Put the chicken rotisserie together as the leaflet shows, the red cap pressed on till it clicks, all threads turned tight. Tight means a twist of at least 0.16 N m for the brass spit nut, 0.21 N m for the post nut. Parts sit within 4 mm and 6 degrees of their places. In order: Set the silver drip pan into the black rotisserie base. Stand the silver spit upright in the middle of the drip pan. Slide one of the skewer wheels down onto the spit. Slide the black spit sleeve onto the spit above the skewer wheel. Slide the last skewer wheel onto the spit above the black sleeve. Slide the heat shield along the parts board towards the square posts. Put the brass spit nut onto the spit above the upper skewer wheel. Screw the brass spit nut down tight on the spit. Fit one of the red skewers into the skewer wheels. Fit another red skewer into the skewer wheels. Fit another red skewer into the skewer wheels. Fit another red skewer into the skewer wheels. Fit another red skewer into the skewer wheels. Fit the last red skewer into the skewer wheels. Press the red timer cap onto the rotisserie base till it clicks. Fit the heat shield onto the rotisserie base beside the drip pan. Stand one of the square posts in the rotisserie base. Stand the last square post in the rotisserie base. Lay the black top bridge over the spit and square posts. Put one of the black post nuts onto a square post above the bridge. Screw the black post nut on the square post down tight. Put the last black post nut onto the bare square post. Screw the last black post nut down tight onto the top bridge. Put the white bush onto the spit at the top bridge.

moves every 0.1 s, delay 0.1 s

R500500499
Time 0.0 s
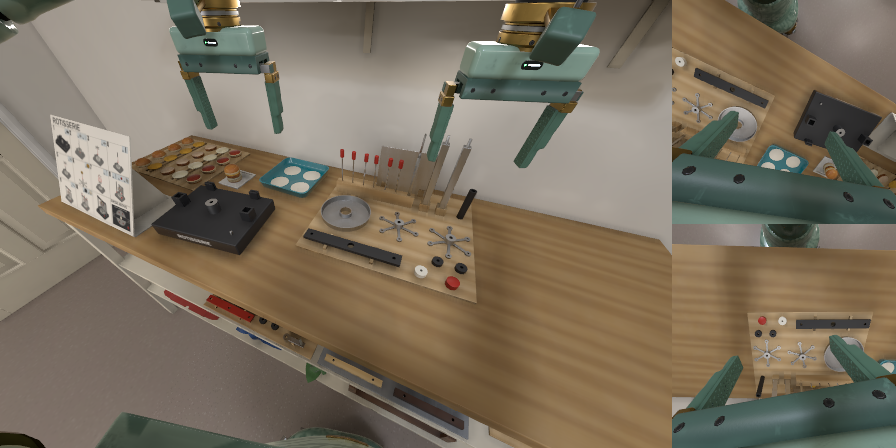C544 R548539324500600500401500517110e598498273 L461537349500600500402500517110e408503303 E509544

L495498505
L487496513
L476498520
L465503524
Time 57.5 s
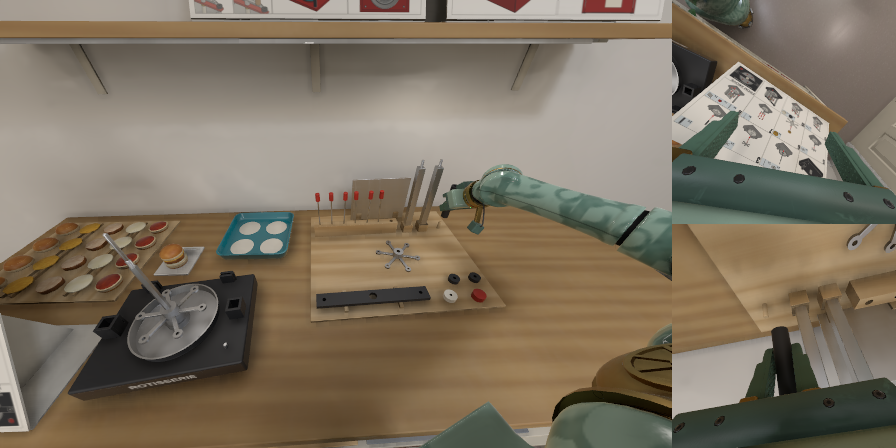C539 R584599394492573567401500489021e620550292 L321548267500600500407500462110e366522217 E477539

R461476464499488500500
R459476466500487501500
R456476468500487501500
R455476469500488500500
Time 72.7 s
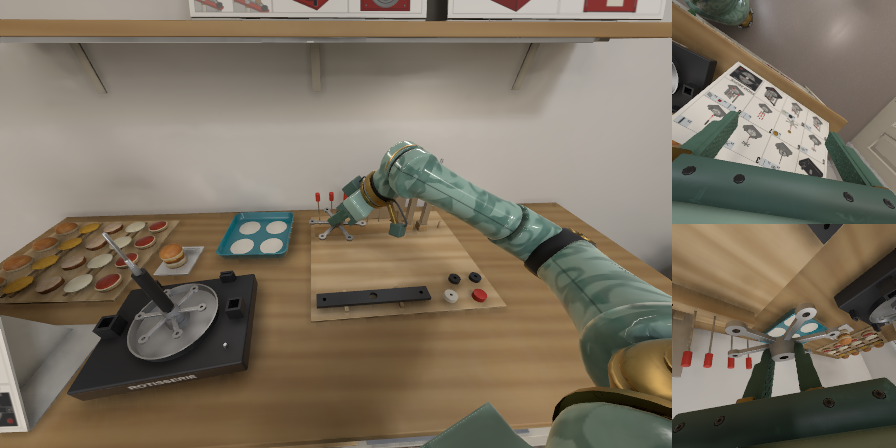C539 R495579356444574537444500417025e589568316 L321548267500600500407500462110e366522217 E477539

R455472479500496500500
R455473479500496501500
R454473479500496501500e453485514
R454474478500496500500e451482511
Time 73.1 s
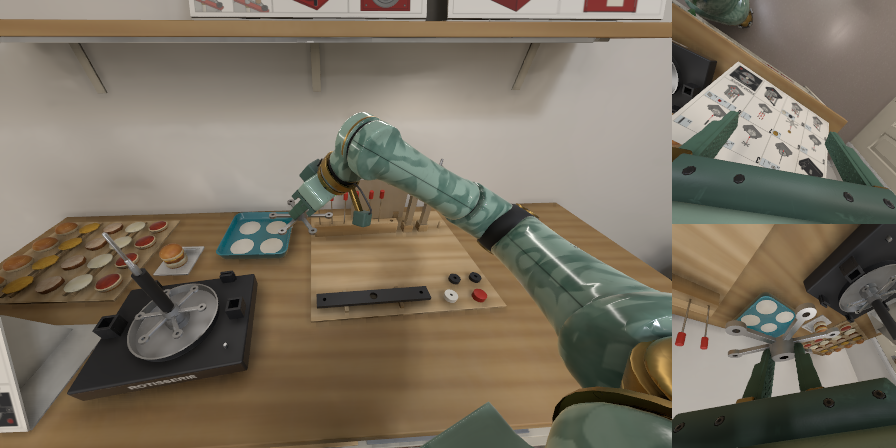C539 R476567347442574534449500414025e571562326 L321548267500600500407500462110e366522217 E477539

R454475478501496500500e452481507
R454476477501496501500e453481503
R453478476500496501500e454480500
R453479476500496501500e453481496
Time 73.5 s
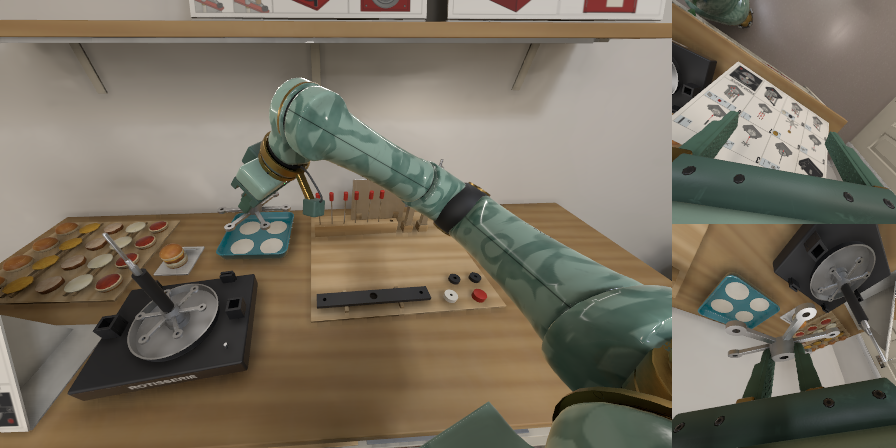C539 R455557338441574531454500411025e550554329 L321548267500600500407500462110e366522217 E477539

R453481476500496501500e453483492
R452483476500496501500e453484488
R452486475500496501500e455485485
R452489474500496501500e455488481
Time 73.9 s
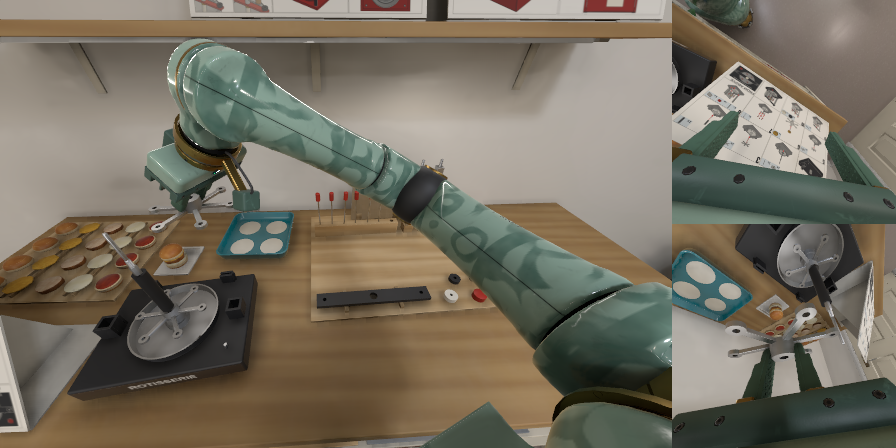C539 R434549328439574527460500409025e529545326 L321548267500600500407500462110e366522217 E477539

R455495475500496501500
R461500478500497501500
R472504483
R482505489
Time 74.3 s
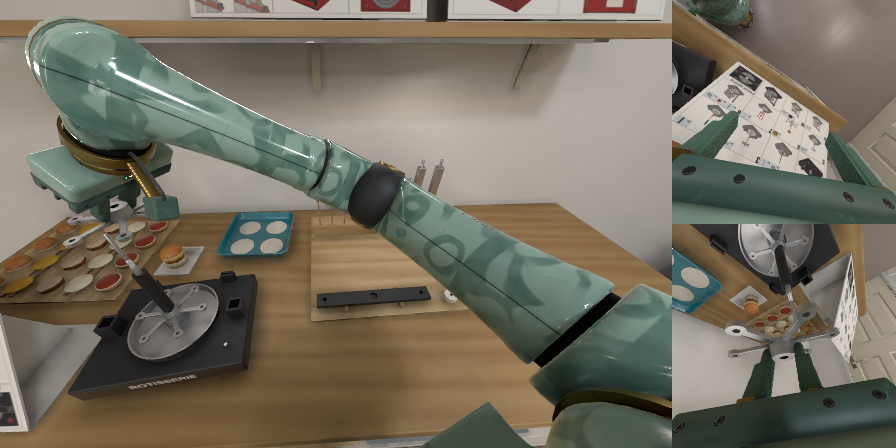C539 R415547318438575523465500407025e511541318 L321548267500600500407500462110e366522217 E477539

R492504495
hold
R501500500
hold
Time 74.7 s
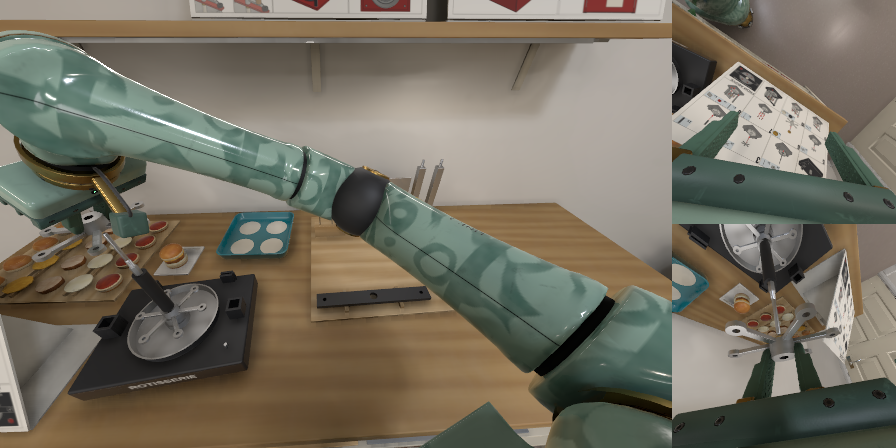C539 R410548315437574523465499406025e507541315 L321548267500600500407500462110e366522217 E477539

hold
R500503500
R501508501
R501509501
R501507500
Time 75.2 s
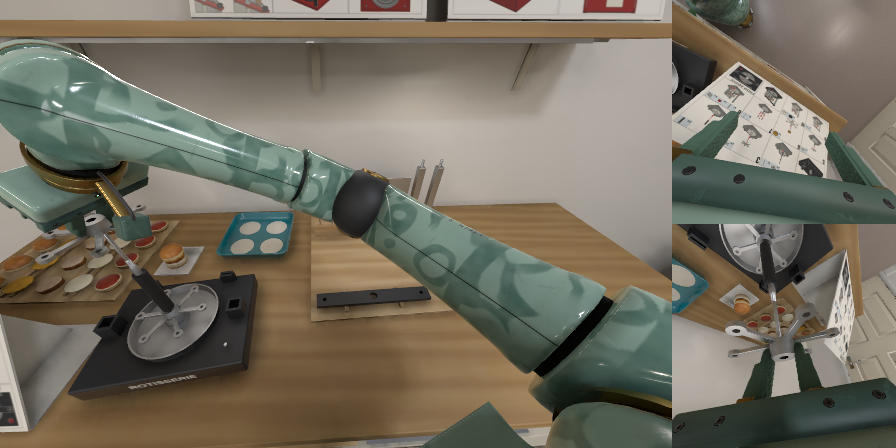C539 R410550315437574523465499406025e508543316 L321548267500600500407500462110e366522217 E477539

R501504499
hold
hold
hold
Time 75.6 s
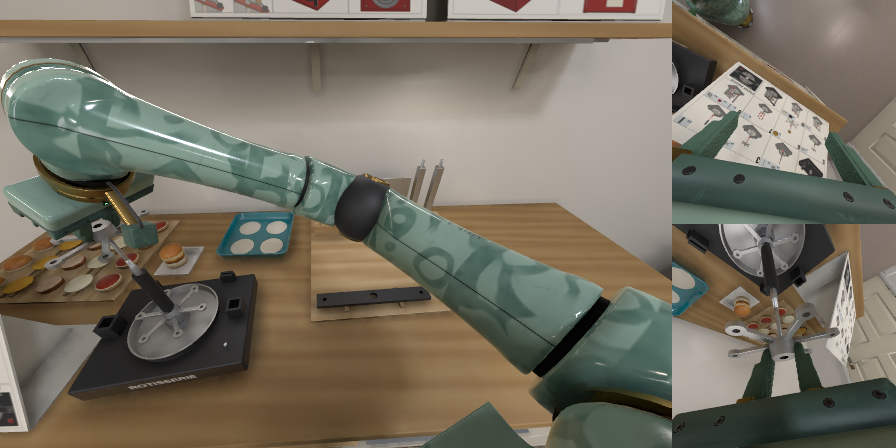C539 R410552315437574523465499406025e508544316 L321548267500600500407500462110e366522217 E477539

R500511500
R500524500500500499500
R500529500
R500527500499500499500
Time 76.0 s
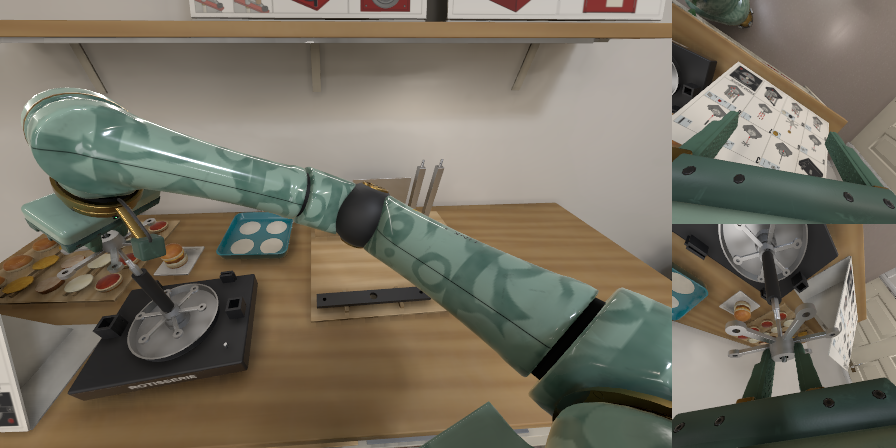C539 R410559315438575523465500406025e509547316 L321548267500600500407500462110e366522217 E477539

R500522500499500498500
R500516500499500497500
R500511499499500497500
R500507500
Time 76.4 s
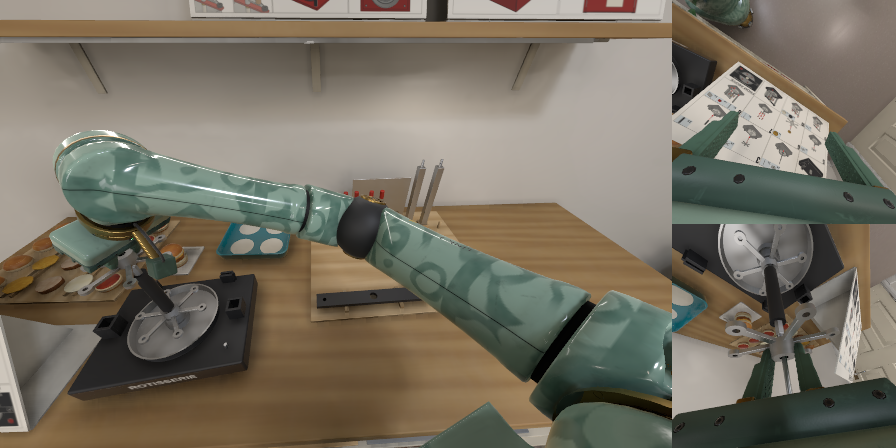C539 R409568315440577522465499406025e509553316 L321548267500600500407500462110e366522217 E477539

R500506500
R501505499
R501503499
hold
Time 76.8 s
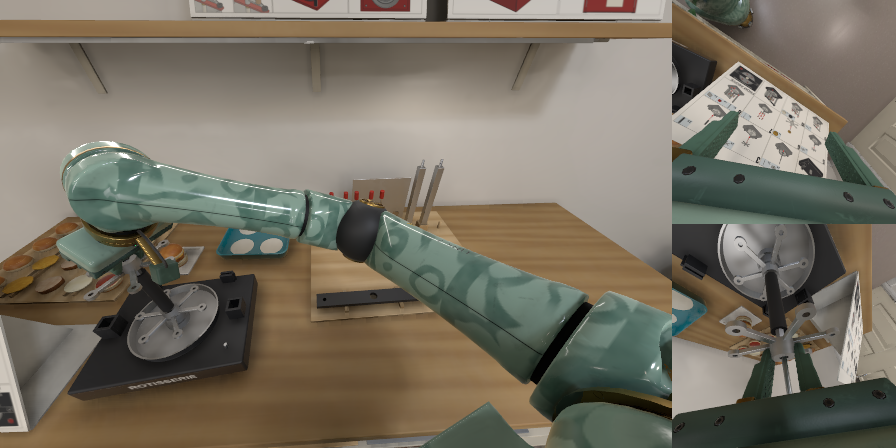C539 R409571315441577522465499406025e509554315 L321548267500600500407500462110e366522217 E477539

hold
hold
R502501500501500503500
R502504499502500505500
R502507499
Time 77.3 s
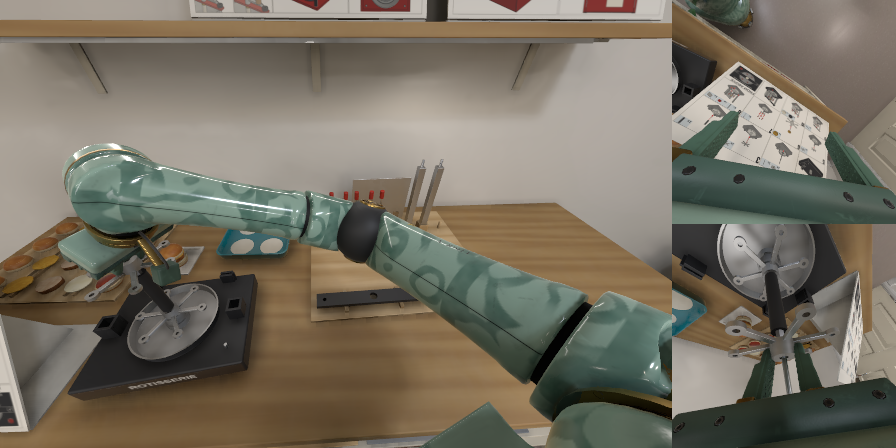C539 R409571315439576522465499406025e510555316 L321548267500600500407500462110e366522217 E477539

R501508499
R501505499
hold
hold
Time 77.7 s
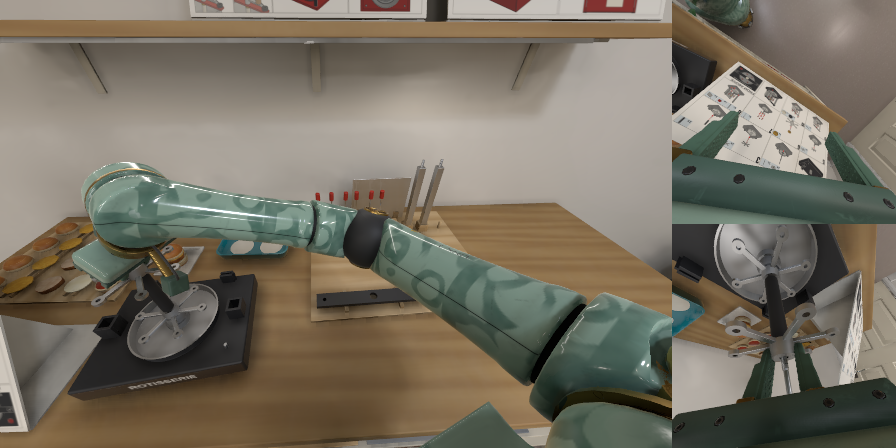C539 R410574315437574523465499406025e511558316 L321548267500600500407500462110e366522217 E477539

R501500500500500500525
hold
hold
hold
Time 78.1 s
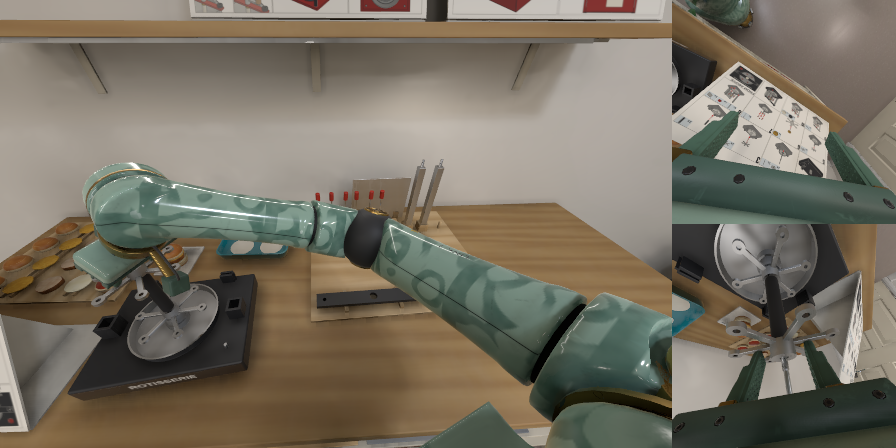C539 R410574315437574523465499406050e511558316 L321548267500600500407500462110e366522217 E477539

R501498499
R507492498
R514484496
R519480494
R523481495
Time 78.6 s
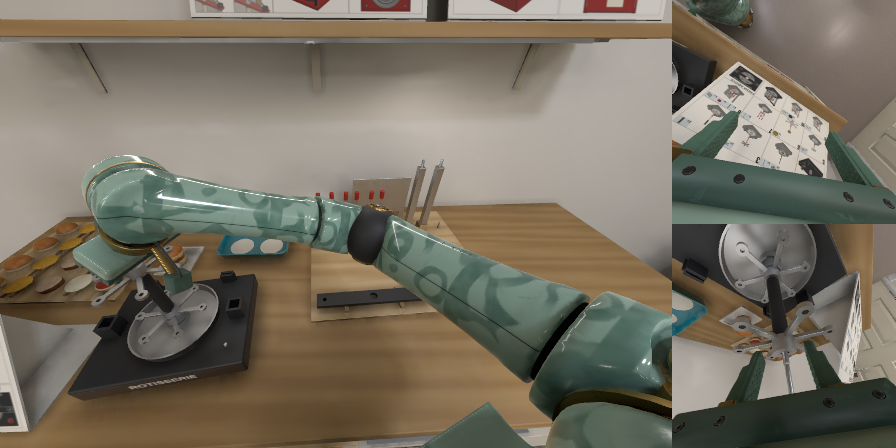C539 R413571314437574523465499406050e513557317 L321548267500600500407500462110e366522217 E477539

R530489502
R537497509
R544502513500500500500
R548503514e544510514
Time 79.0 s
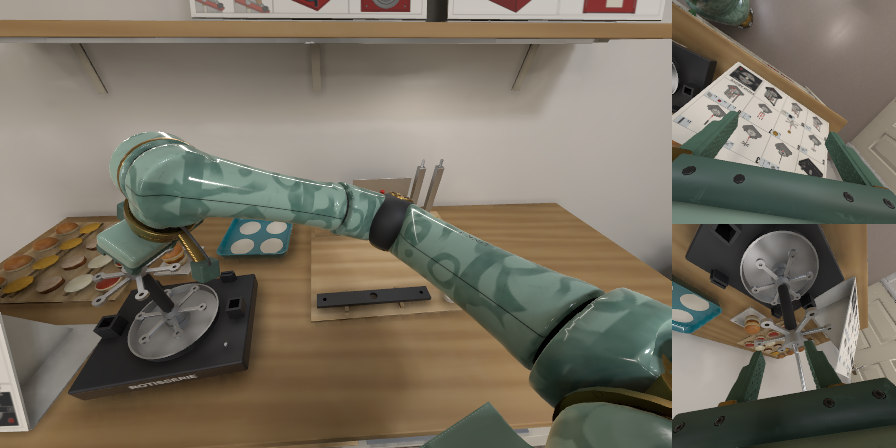C539 R425566315437574523465500406050e523555323 L321548267500600500407500462110e366522217 E477539

R550504514e546511511
R550505514
R550505514
R550505514
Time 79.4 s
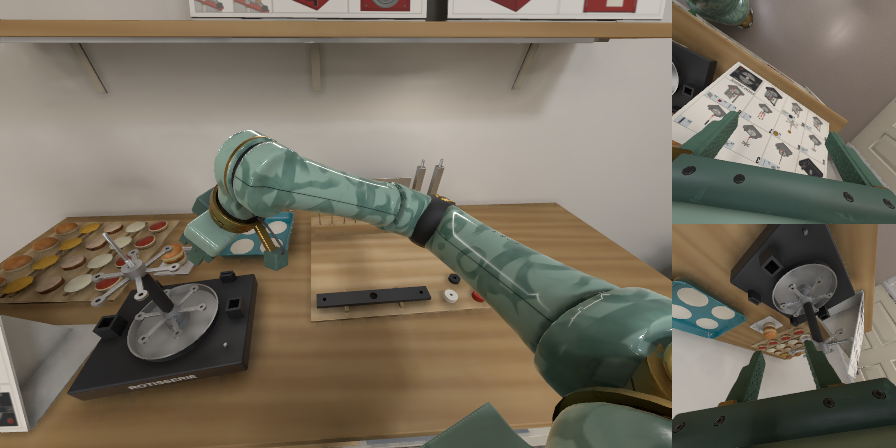C539 R446568321437574524465500406050e543560328 L321548267500600500407500462110e366522217 E477539

R550504514
R548504514
R544505513e546506491
R538504512e540506490
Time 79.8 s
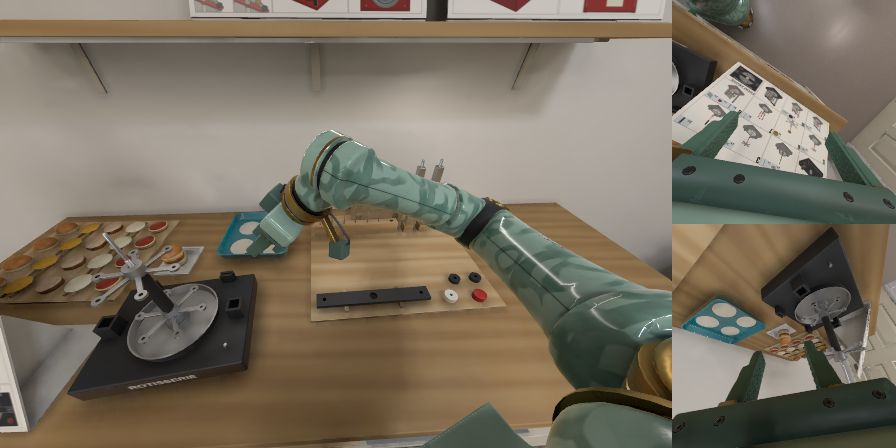C539 R467569326437574524465500406050e565561327 L321548267500600500407500462110e366522217 E477539

R528503509
R519502506
R510501504
hold
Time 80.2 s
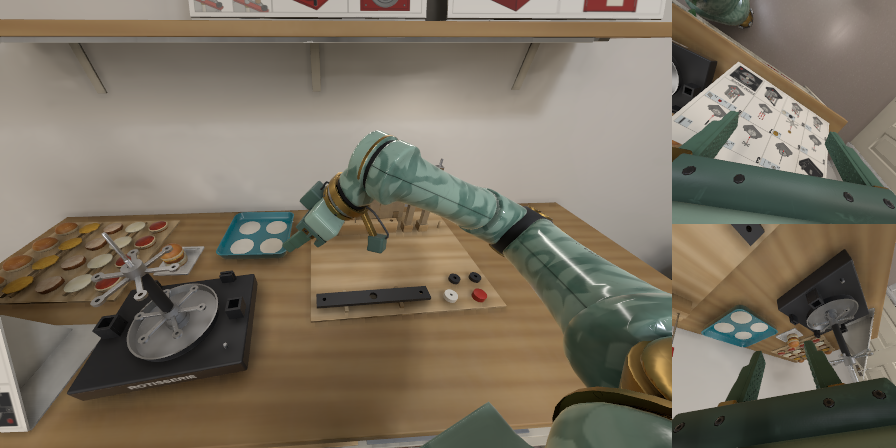C539 R479571330437574523465499406050e579563323 L321548267500600500407500462110e366522217 E477539

hold
hold
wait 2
B500500501
B499499503
